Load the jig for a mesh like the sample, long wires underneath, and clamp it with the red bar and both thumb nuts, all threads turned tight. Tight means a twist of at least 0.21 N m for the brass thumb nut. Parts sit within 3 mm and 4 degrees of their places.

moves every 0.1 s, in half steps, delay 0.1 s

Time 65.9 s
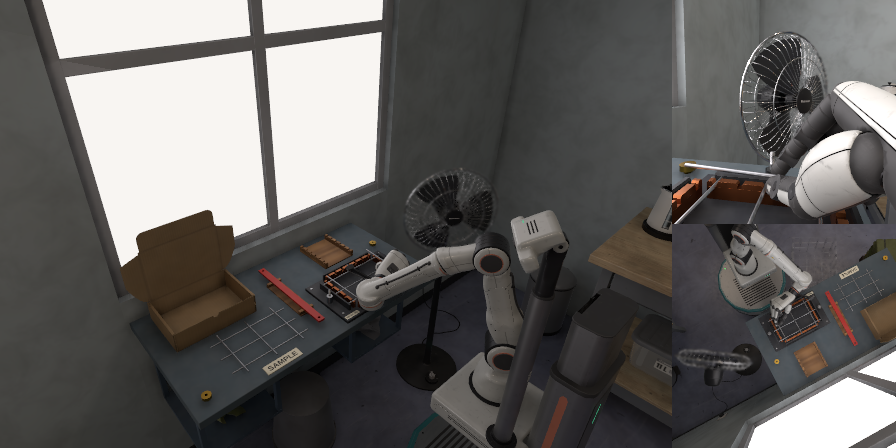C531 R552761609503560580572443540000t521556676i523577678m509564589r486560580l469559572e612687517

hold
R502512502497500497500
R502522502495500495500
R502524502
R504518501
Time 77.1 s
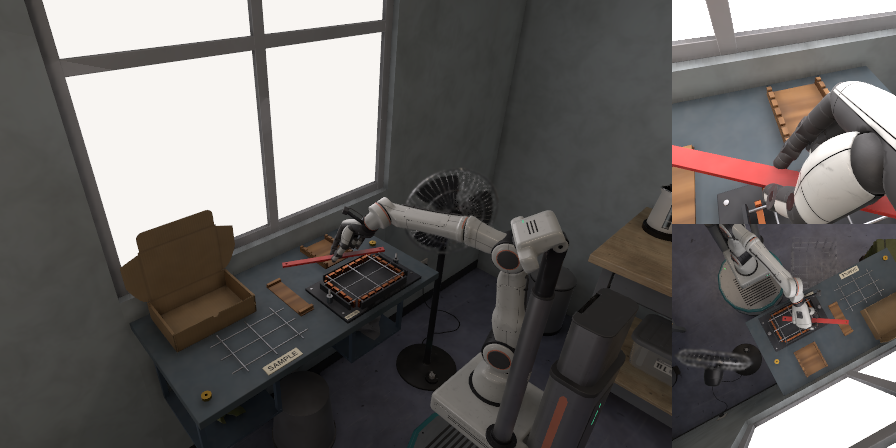C531 R504741597451585480482512598008t522546676i524586678m509564589r485561579l469559572e629684515

R566506517505464503500
R563510510505464505500
R562516506505464507500
R559522501506464510500
R556530496506466512500
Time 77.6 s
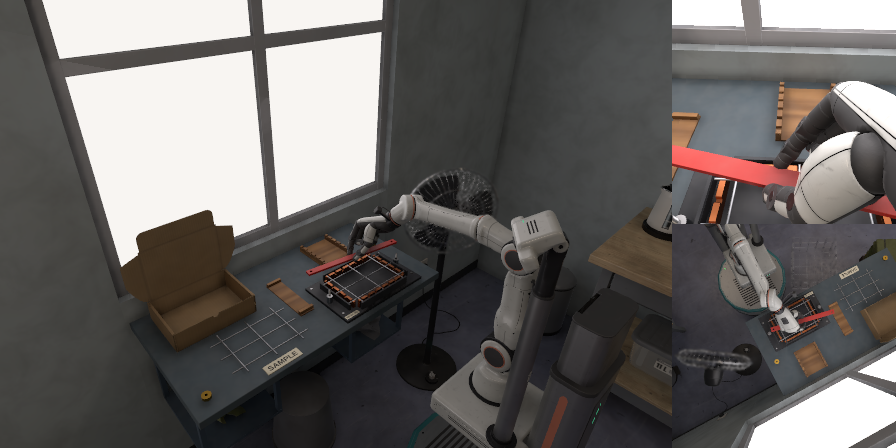C531 R521744600455584468450506586008t522546676i524586678m509564589r485561579l469559572e634683512

R543536493504474509500
R528536492503482507500t507537485
R514522493501490504500
R505506497
hold
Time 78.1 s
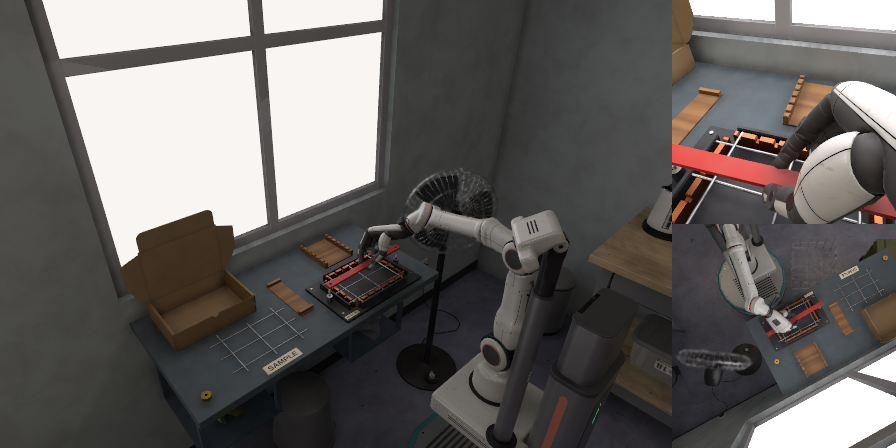C531 R529752598455582463435499576008t523546676i524586678m509564589r485561579l469559572e634683512

hold
hold
hold
R500498498
hold
hold
